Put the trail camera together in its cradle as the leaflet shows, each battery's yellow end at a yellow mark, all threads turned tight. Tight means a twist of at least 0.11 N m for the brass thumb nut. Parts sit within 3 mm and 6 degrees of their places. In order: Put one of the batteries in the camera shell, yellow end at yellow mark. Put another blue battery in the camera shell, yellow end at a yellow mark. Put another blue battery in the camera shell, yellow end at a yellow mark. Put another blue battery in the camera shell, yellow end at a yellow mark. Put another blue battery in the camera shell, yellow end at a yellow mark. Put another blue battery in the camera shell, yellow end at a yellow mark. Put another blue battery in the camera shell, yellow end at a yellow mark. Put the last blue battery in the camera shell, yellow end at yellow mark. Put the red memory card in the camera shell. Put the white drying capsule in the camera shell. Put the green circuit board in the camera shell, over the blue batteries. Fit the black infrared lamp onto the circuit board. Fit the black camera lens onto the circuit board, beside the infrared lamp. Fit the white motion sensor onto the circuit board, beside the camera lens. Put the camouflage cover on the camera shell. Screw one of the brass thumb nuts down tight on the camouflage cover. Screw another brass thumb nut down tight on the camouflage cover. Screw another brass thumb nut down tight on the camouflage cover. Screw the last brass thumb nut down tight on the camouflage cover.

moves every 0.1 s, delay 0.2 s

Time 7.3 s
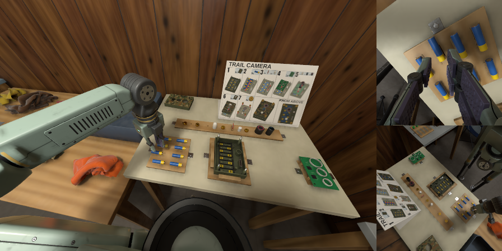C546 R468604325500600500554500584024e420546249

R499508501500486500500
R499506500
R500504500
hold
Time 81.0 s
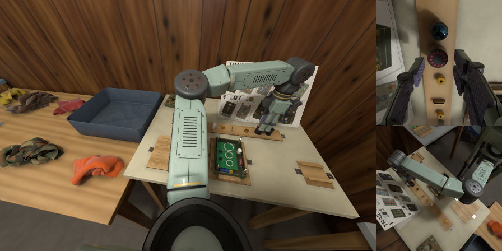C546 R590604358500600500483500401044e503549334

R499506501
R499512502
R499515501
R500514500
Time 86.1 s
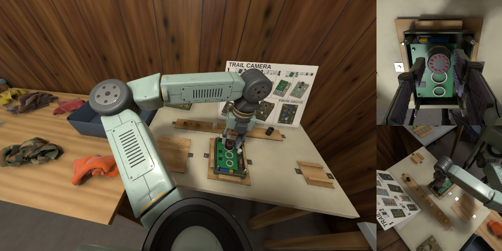C546 R545601331500600501599500483042e456548318

R550491521
R554502522
R556506523500500500500
R556508524
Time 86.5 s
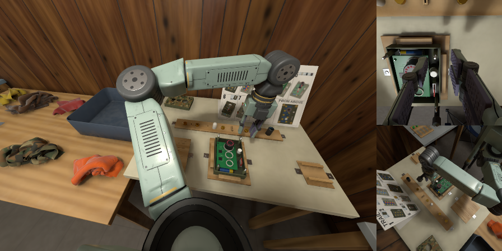C546 R563594338500600500599500483034e471543324

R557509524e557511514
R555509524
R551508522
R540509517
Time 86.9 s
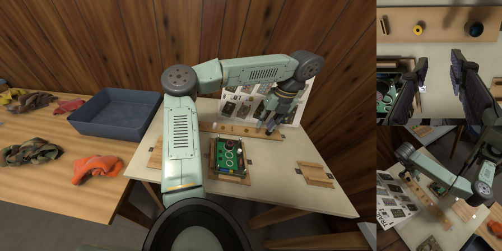C546 R586596349499600499599501483034e495545332

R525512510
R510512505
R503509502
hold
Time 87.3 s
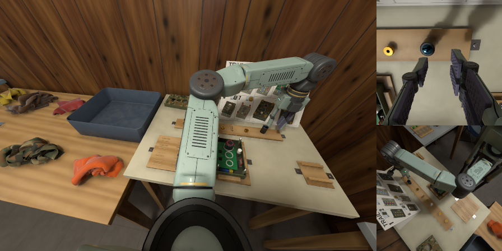C546 R600600355499600499599501483034e513548333

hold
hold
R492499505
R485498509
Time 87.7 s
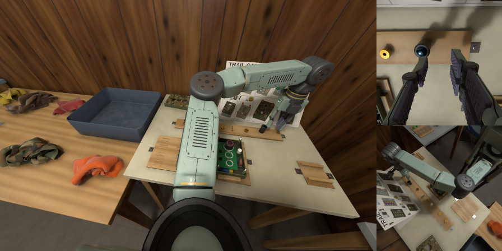C546 R601602355500600500599500483034e514549334

R483501510
R486505508
R492507504
R497506501
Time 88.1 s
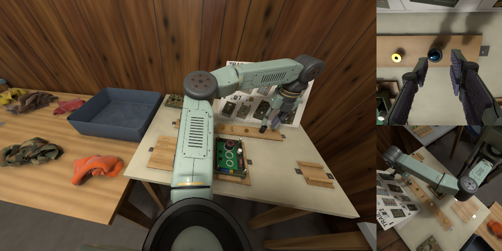C546 R595602358500600500599500483034e509549334

hold
hold
hold
R501502501
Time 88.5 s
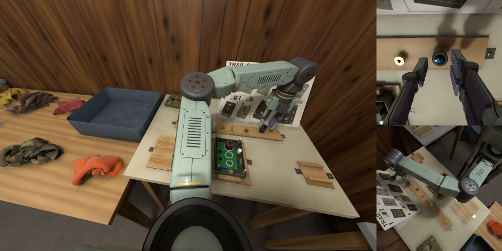C546 R594604359500600500599500483034e507550334

R502504502
R502510501
R501514500
R500513500
R500510500
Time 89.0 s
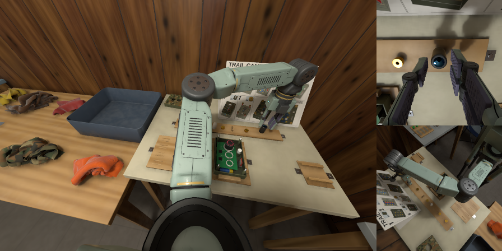C546 R594606359500600500599500483034e508551335

R500506500
R500503500500500500484
hold
hold
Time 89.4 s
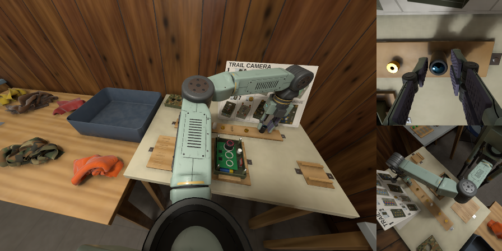C546 R594611359500600500599500483034e508553335

hold
hold
hold
R500499500
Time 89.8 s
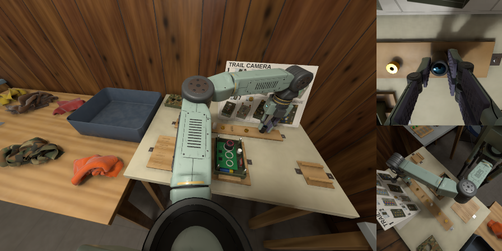C546 R594611359500600500599500483025e508553335

R499491500500500500490
R496480498
R484470489
R471466478
R458472469
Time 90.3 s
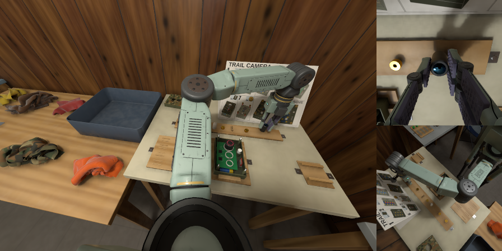C546 R594607359500600500599500483024e507552335

R450480463
R448486461
R447488461
R448489462e449497481
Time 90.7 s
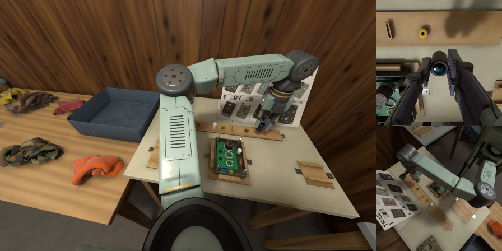C546 R578595347500600501599500483024e490543330

R447492461
R450504463
R455516467
R471524478
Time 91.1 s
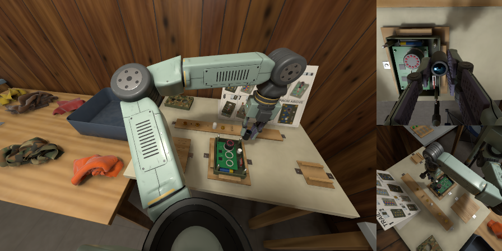C546 R556591330501600501599500483024e467541321

R486526489
R496521497
R500511499
R500504500
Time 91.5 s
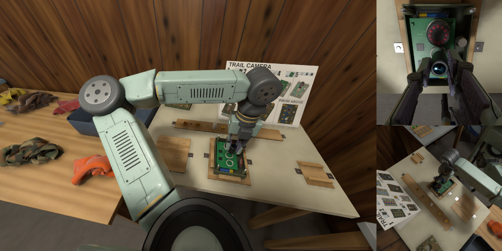C546 R543599320500600500599500483024e454545315

hold
hold
hold
hold
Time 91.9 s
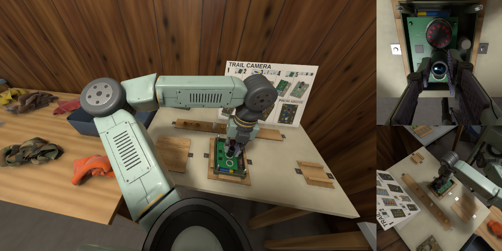C546 R543602320500600500599500483024e453546316

R499501500
R499503500
R500505500
R500505500
R500504500
R500502500
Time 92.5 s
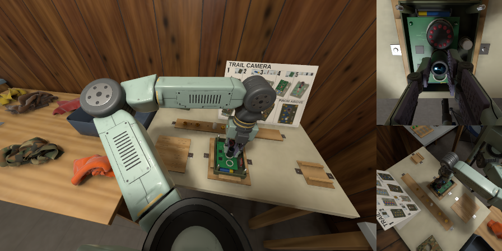C546 R543603320500600500599500483024e453547316

hold
hold
R500500500500500500510
R500500500500500500508
hold
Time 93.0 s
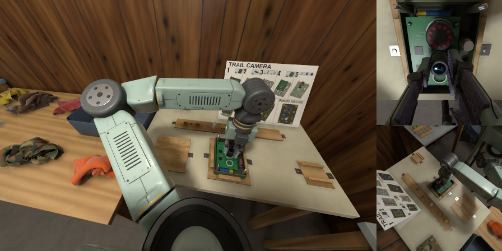C546 R543604320500600500599500483024e453547316

hold
R500496500
R500487500
R500475504
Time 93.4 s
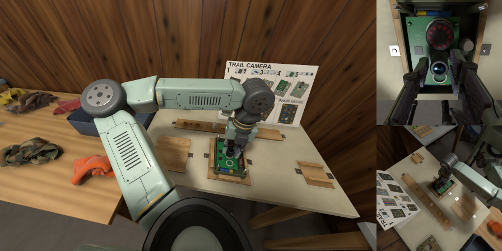C546 R543604320500600500599500483032e453547316

R498463512e501491497
R496464526500500500497
R493479544
R491499556
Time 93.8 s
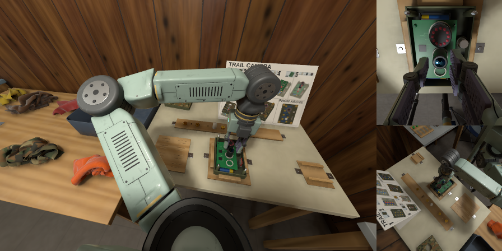C546 R543595323500600500599500483032e453544315

R489512560
R489519560
R490520558
R492520548501500500500
